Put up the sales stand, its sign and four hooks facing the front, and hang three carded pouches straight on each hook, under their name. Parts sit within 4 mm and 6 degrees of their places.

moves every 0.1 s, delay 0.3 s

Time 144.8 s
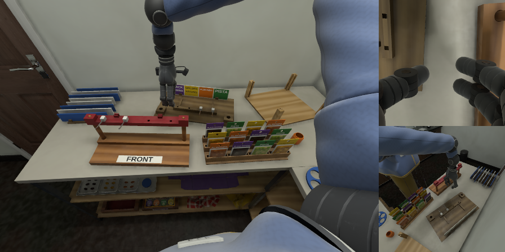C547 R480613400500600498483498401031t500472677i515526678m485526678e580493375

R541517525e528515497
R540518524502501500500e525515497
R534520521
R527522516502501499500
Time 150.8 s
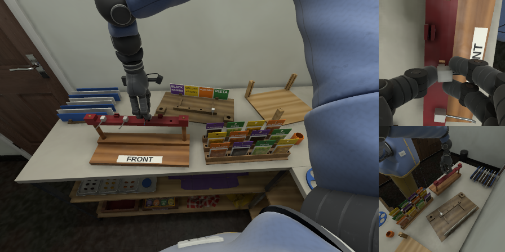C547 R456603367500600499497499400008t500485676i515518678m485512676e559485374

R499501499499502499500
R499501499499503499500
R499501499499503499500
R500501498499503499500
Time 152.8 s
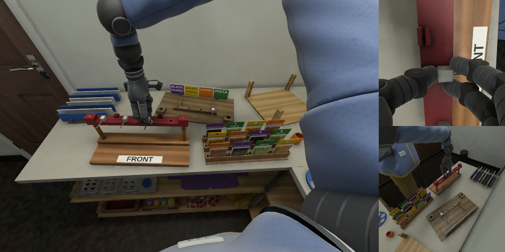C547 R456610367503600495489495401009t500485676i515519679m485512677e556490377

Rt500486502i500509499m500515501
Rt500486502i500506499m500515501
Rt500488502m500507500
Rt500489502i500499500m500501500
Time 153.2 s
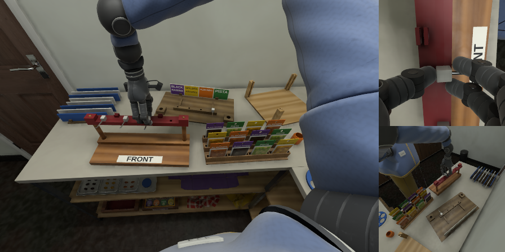C547 R456610367503600495489495401018t500480675i515524679m485518677e556490377

R500496500i500498500m500498500
R500487500t500493502
R502480500500500500500t500501501e507488494
R506478502t500506499
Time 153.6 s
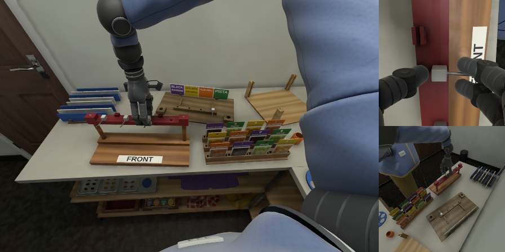C547 R456610367503600495489495401035t500470676i515528678m485528678e556490378

R513482508501501500500t500506499
R522491515t500504499
R531498521501501500500t500502500
R538503525501501500500e538506498
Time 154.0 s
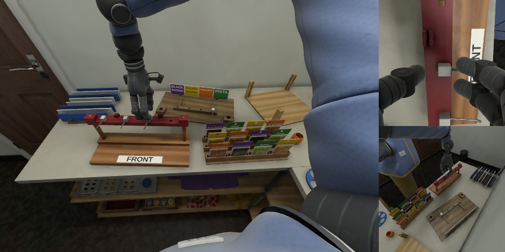C547 R458602368502600495489495401035t500469677i515526678m485527678e559485375

R541507527501501500500e540507497
R541510526501501500500e539510498
R540512526501501500500e537513498
R540513526501501500500e536514497
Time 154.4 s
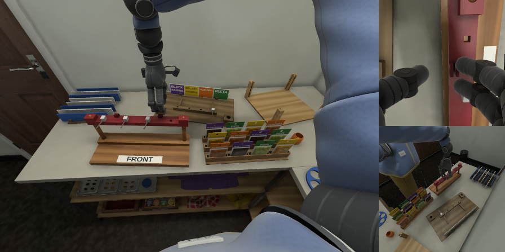C547 R473603378502600496487496401032t500472677i515526678m485527678e573486373

R541515526e535515496
R540515525502501500500e533516496
R539516525e532516496
R539517525501501500500e530516495
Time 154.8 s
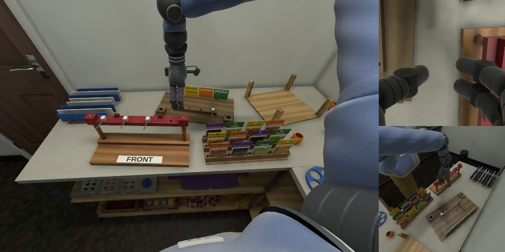C547 R491609390501600497486497401032t500472677i515526678m485527678e590491372

R539518525501501500500e528517495
R539518526502502500500e526518495
R538519527e524517495
R537520527502501500500e523517495
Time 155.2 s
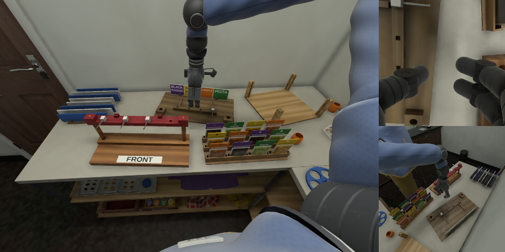C547 R509617402500600497484498401032t500472677i515526678m485527678e604497369

R532521524502501500500
R527523520502502499500
R518523513
R507519506
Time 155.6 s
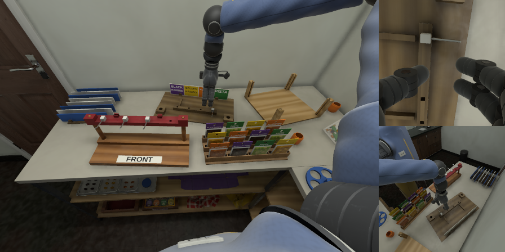C547 R526626414499600499482499402032t500472677i515526678m485527678e615504367

R501513501501500500500
hold
hold
R499498498
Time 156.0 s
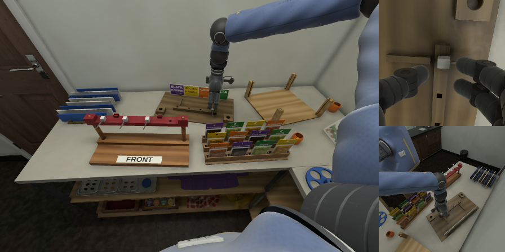C547 R532636419500600500481500402032t500472677i515526678m485527678e619511367

hold
R500503499
R500511499
R500517498501501500500e499508503
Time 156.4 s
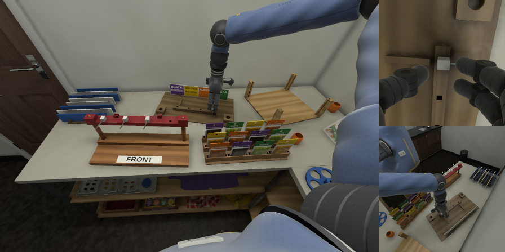C547 R532637419500600501481501402032t500472677i515526678m485527678e619512367

R500517498e501512503
R500511498e504516503
R500504498
hold
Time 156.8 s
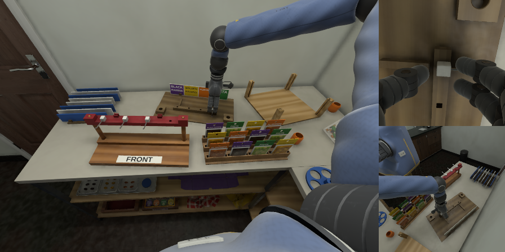C547 R533642419500600501480501402032t500472677i515526678m485527678e619513368

hold
R499498499
hold
Rt500504500i500496500m500497500
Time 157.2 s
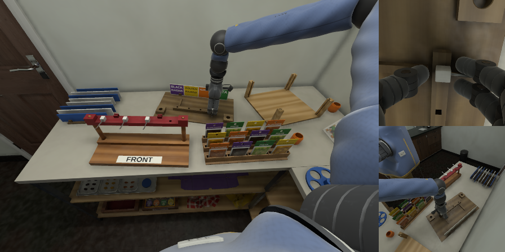C547 R533645419500600501480501402032t500472677i515526678m485527678e619517369

Rt500505500i500495500m500496500
Rt500505500
Rt500505500i500495500m500496500
Rt500505500i500495500m500496500
Rt500505500m500496500
Rt500505500i500495500m500496500
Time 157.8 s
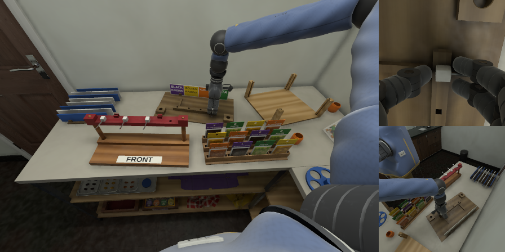C547 R533645419500600501480501402024t500477677i515522678m485523678e619517369

Rt500501500i500499500m500496500
Rt500499500i500501500m500496501
Rm500496501
Ri500500499m500495500
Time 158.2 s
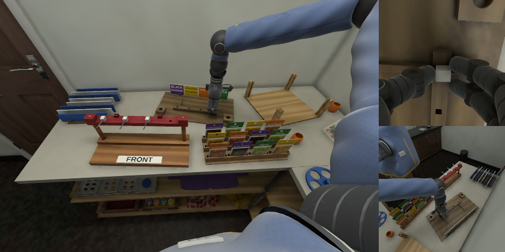C547 R533645419500600501480501402015t500482677i515519678m485519678e620517369

Rm500494500
Rm500494500
Rm500494499
Rt500503499m500497499
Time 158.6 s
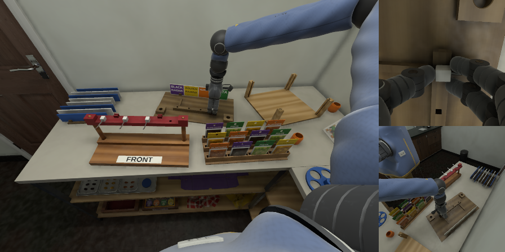C547 R533645419500600501480501402014t500480677i515519678m485515679e620517369

Rt500507497i500496499m500494497
Rt500511496i500493498m500491496
Rt500511495i500491497m500489495
R499497499t500511496
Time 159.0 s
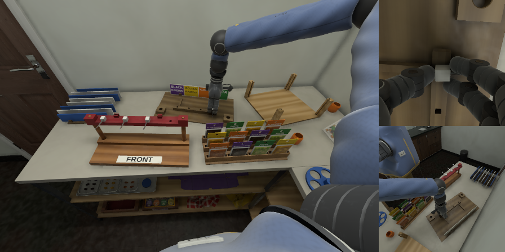C547 R533645419500600501480501402013t500480677i515519678m485512679e620517369

R499489499m500489495
R499479498t500509497i500494498m500490496
R497472496t500510496i500491497
R493472492500499500500t500505498i500492498m500503502
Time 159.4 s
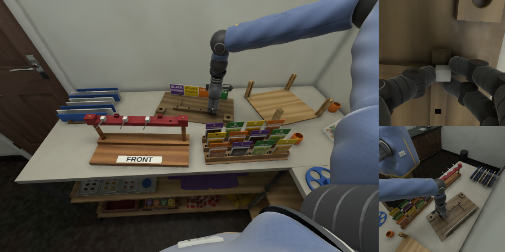C547 R533645419500600501480501402010t500483676i515518677m485512679e619517369

R486473485500498500500i500492497e495487498
R478473477500497500500i500491497e491484499
R471472470
R468471467500498500500t500506498m500501500
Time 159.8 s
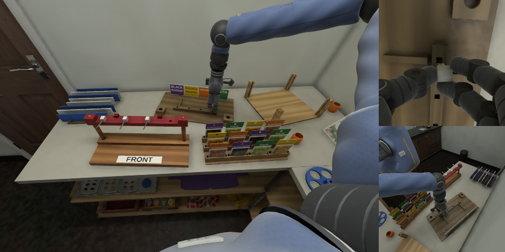C547 R531635418500600501481501402005t500484676i515519678m485505676e621513367

R468471465499498500500t500507497i500490496
R468470465499498500500t500508497i500489496m500499500e482481502
R468469466499498500500i500488496m500499500e480479501
R468468466499498500500t500509497e481477499
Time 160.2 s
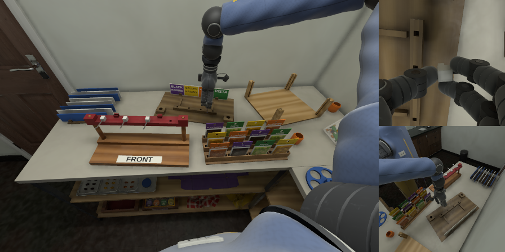C547 R520623406499600502484502401006t500484676i515519678m485506677e616505367

R468469466499498500500i500487496e476466494
R468468466499497500500e474464493
R467470465499497500500e475474496
R466475465499497500500e475482499
